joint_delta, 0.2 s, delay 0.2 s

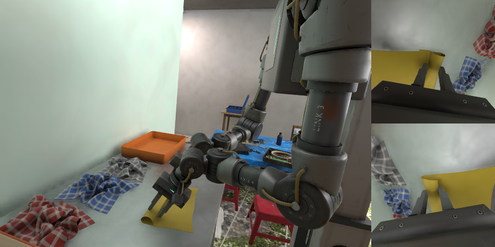R joints 10 9 -64 90 36 -68 -64, 430 -50 32, 49 3 -87, -87 -7 -49, 29. L joints -8 1 -34 98 44 -59 -97, 416 137 32, 49 4 -87, 87 7 49, 29. Torso joints 916. Base. Camera 201 670 452, 25 -94 -21, -96 -27 8

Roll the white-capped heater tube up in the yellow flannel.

R477438663494357375466500 L572503478479585314445500 B500500500
